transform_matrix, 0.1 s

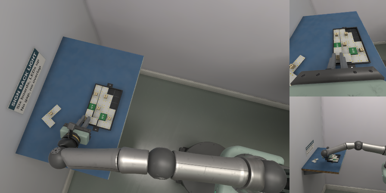R 753 -47 992, 0 -77 -64, -100 0 1, 12. Base. Camera 457 66 1983, 7 -27 -96, -97 -26 0
matrix: 0.006 -1.000 -0.002 0.753 -0.642 -0.002 -0.767 -0.047 0.767 0.006 -0.642 0.992; gripper: 0.012
base: 0.000 0.000 0.000

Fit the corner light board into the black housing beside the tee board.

matrix: 0.006 -1.000 -0.002 0.753 -0.642 -0.002 -0.767 -0.047 0.767 0.006 -0.642 0.990; gripper: 0.000
